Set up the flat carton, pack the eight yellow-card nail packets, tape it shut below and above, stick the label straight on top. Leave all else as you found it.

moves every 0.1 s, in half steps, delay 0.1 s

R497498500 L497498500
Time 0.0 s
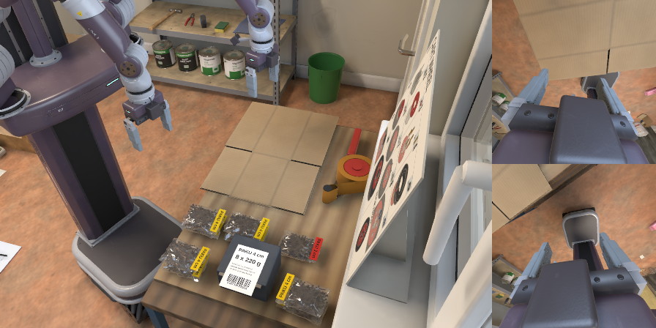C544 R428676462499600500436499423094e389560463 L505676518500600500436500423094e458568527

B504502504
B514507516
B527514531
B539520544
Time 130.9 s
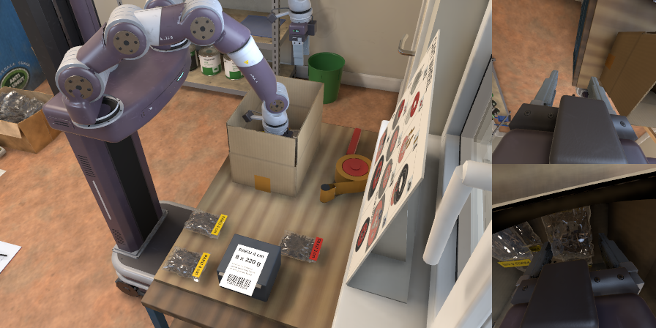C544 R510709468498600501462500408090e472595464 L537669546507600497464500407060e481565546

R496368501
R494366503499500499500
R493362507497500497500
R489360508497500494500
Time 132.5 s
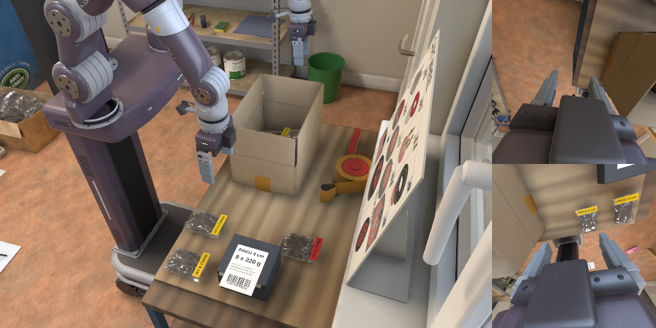C544 R472675427494600505460502408093e439558441 L537668546507600497464500407060e482565546

R439620467506502517500
R444612471506500514500
R462570484503500509500
R484524496
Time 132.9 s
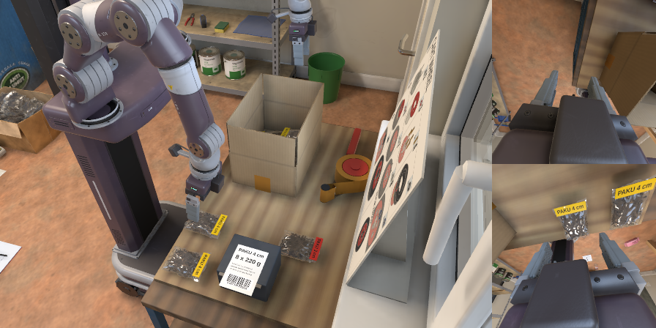C544 R461699421482598511459502409093e451575427 L537668546507600497464500407060e481565546

hold
R497500500500500500500
R497500500
hold
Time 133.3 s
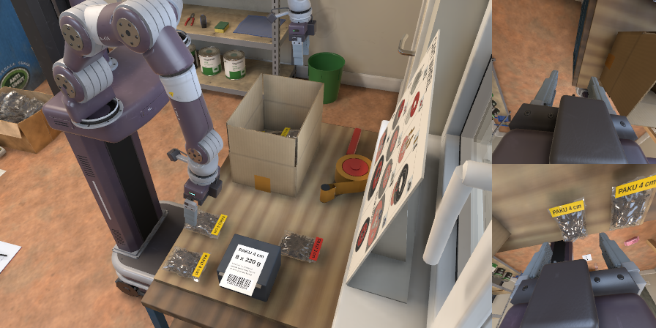C544 R460700420482598510459502409093e452578426 L537668546507600497464500407060e481565546

R497506500
R494542503500496500500
R491578506500492500500e543564481 Le500502500
R491584506500492500500
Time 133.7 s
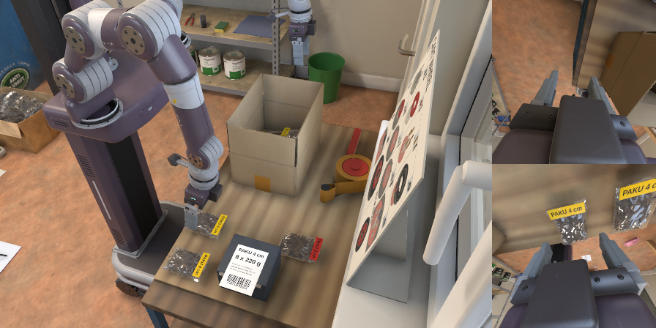C544 R460707421481598510461502408093e453581425 L537668546507600497464500407060e481565546

R493570504
R496540504499498499500
hold
hold
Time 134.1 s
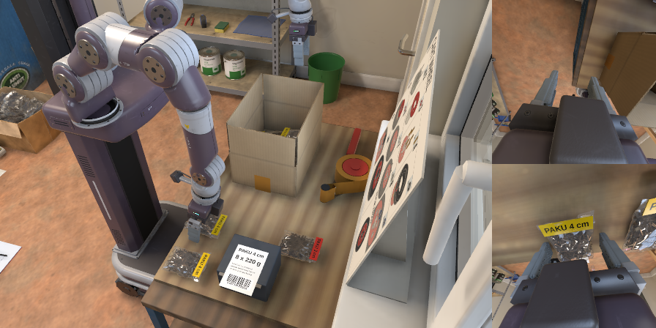C544 R459719422481598510464502407093e460594422 L537668546507600497464500407060e481565546

R497498500501500499492
R499500499
R499500499500500500492
hold
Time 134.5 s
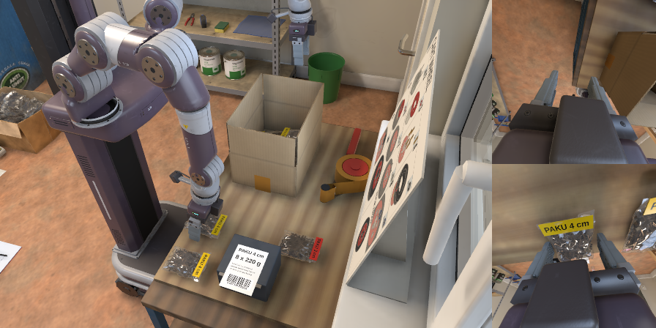C544 R459719422481598510464503407077e459594421 L537668546507600497464500407060e481565546

R499498501499500499492
hold
R497498500500500500500
hold
R500498500500500500492
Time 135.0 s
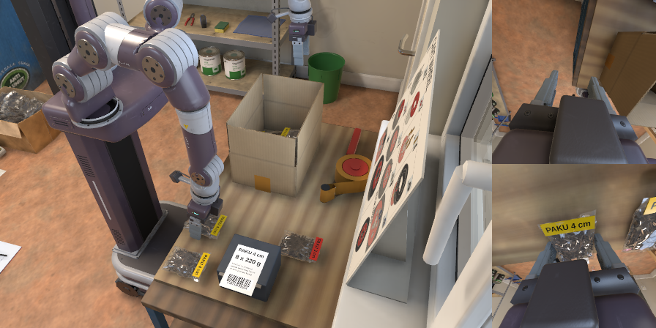C544 R458719422481598510464502407075e460594422 L537668546507600497464500407060e481565546

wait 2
R501458499500498500500
R507418499500494500500
R511402503501474496500
R517402509504448493500
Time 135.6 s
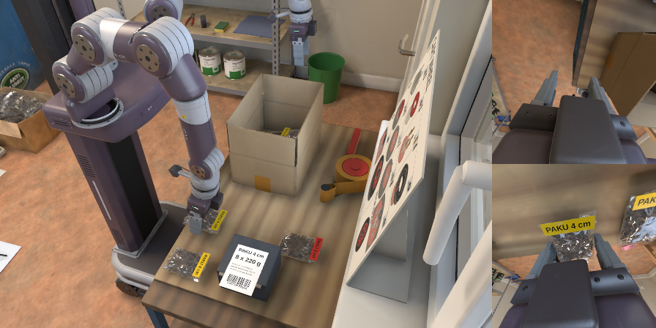C544 R460711421482598509465502406075e457586424 L537668546507600497464500407060e481565546

R523402514506424492500
R527406519504410490500
R528406520504402490500
R530406521506402489500
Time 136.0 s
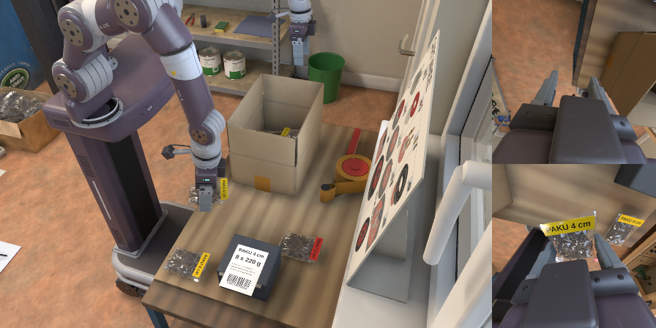C544 R465688424486599502526506404075e447565436 L537668546507600497464500407060e481565546

R528406523506400489500
R531408526506398489500
R537416531504398490500
R542428540501400490500
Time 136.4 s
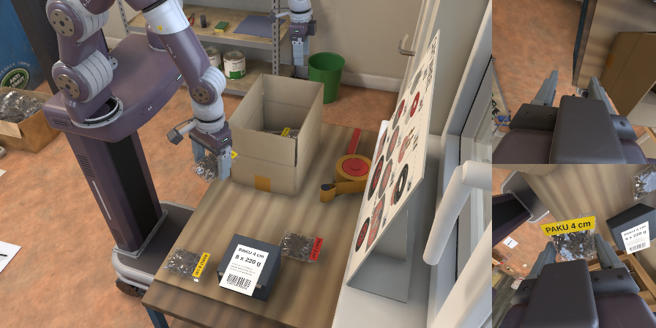C544 R471671429493600499580505440075e439556443 L537668546507600497464500407060e481565546

R549446553499402490500
R555462561494402489500
R562478571492404489500
R567488583489406489500
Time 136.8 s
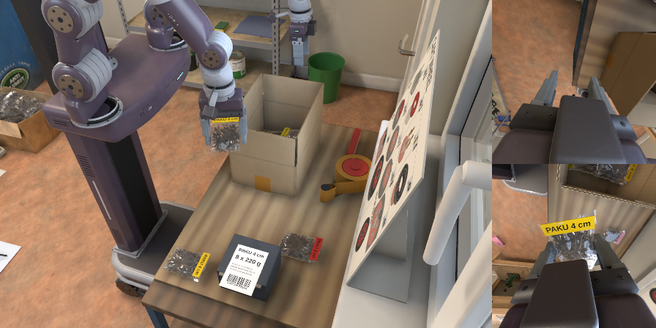C544 R482660439502600496600499509075e434551451 L537668546507600497464500407060e481565546

R573496591487406487500
R573502597489408489500
R564508602493428496500
R556514611497452503500
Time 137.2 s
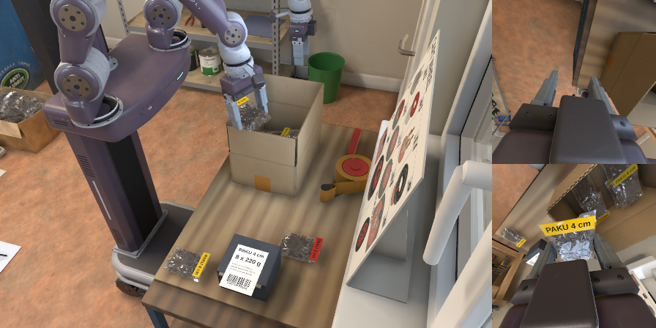C544 R497659458514599492570496571075e439553460 L537668546507600497464500407060e481565546

R550520616503468509500
R549522618504476510500
R549522618504478513500
R543522612503478511500
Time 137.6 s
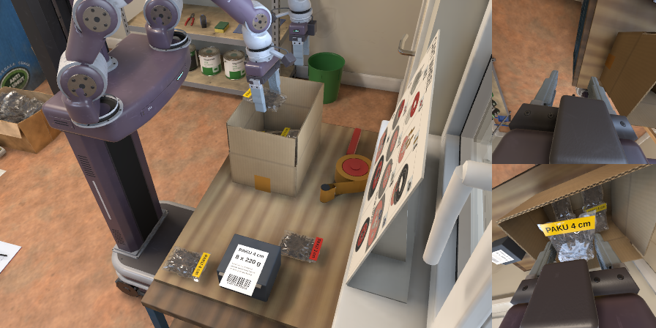C544 R508663482510599494548500588075e450562471 L537668546507600497464500407060e481565546

R525514571503486506500
hold
hold
R497496497
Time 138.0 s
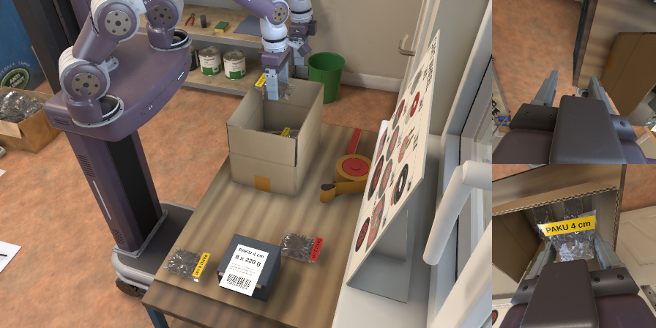C544 R515667498504600496539502592075e457571479 L538669546507600497464500407060e481565546

R497506500
R493546504503500503500
R486590506503500506500
R486610503
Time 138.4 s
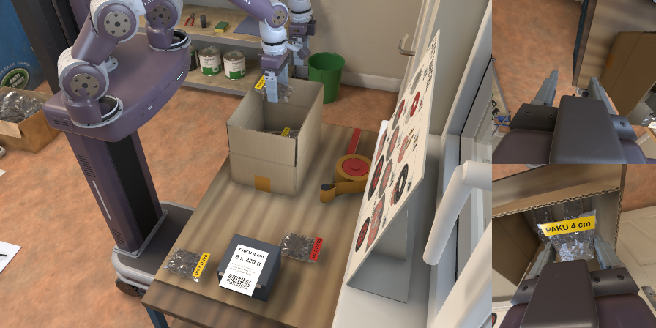C544 R514671498504600497539501592075e459573479 L537668546507600497464500407060e481565546

R487612501501500501500
R490608501
R492600500
R493580499
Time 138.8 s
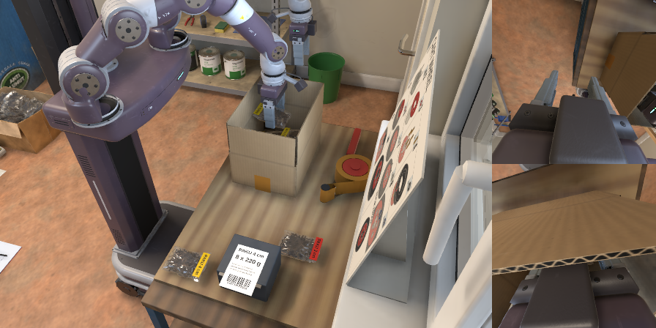C544 R512695498501600498539501592075e466587482 L537668546507600497464500407060e481565546

R494556500500500500515
R496530499
hold
hold
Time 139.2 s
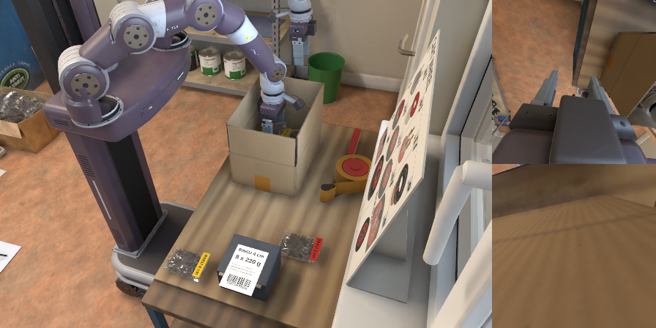C544 R511708498501600498539502592090e469597484 L537668546507600497464500407060e481565546

hold
hold
R500446500
R503394497
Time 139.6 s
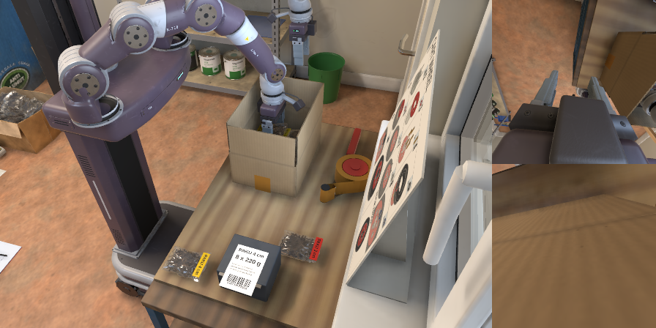C544 R511708498500600498539502592090e469597484 L537669546507600497464500407060e481565546

R503370497
R503372494500500500500
R504378490499504499500
R502388476499510499500
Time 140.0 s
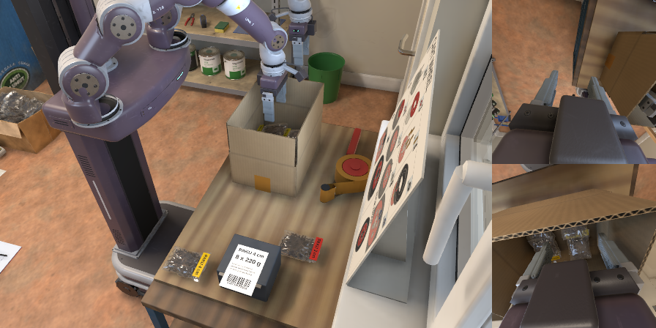C544 R513681498502600498539501592090e462580481 L537668546507600497464500407060e481565546

R484410438500528500500
R465434399503550503500
R453454378503562506500
R447466372503566506500
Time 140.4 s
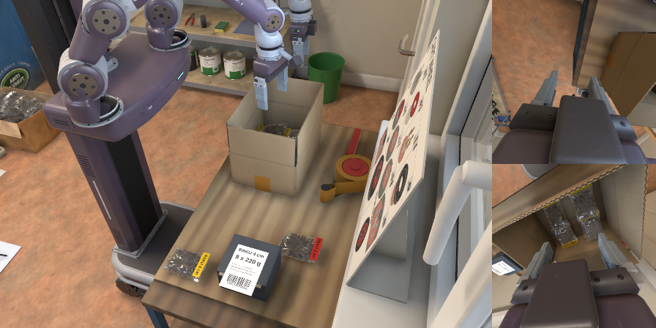C544 R509664483502600499562500578090e454566472 L537668546507600497464500407060e481565546

R444476378501574504500
R439484386501584504500
R433494395500592503500
R429500399499600501503
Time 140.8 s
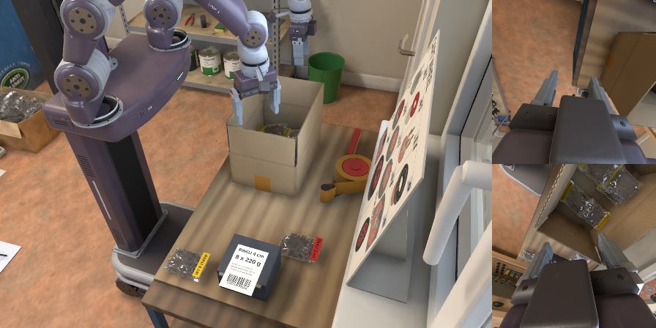C544 R497660457499600501595500532090e446558458 L537668546507600497464500407060e481565546

R424504400499602501500
R426508402499602501500
R429520405499598504500
R433536406497594506500
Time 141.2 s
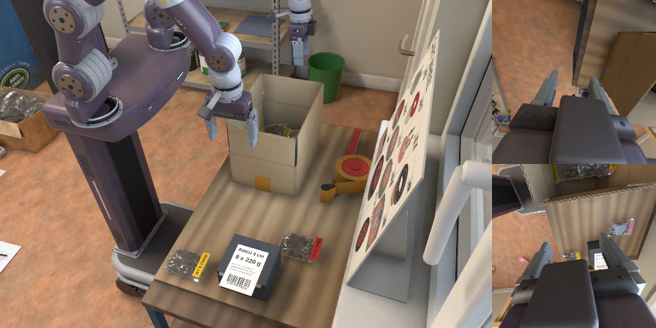C544 R482661437500600502591501459093e437553449 L537668546507600497464500407060e481565546

R436554409496588507500
R437568413497582508500
R438576415496578510500
R438582415496578510500
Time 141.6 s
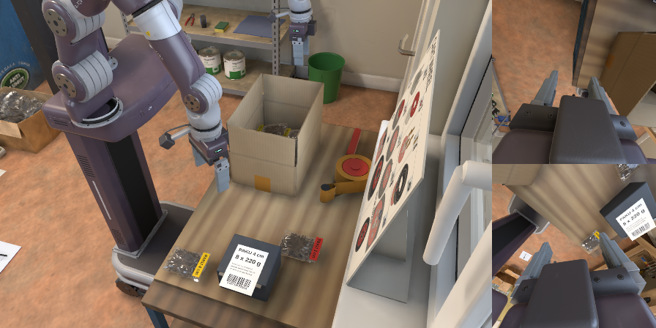C544 R469674418495600502548504413093e437557437 L537668546507600497464500407060e481565546

R440584416496578510500
R440586416496578510500
R440586416496576510500
R444578420494570508500
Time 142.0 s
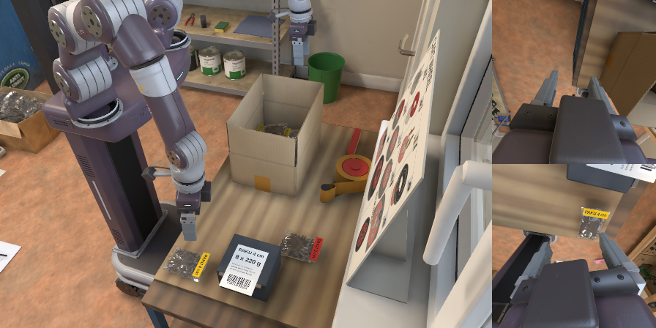C544 R457692400489599505493504400093e441570420 L537668546507600497464500407060e481565546

R462548453496546504500
R485518484
hold
R499498501499500501500
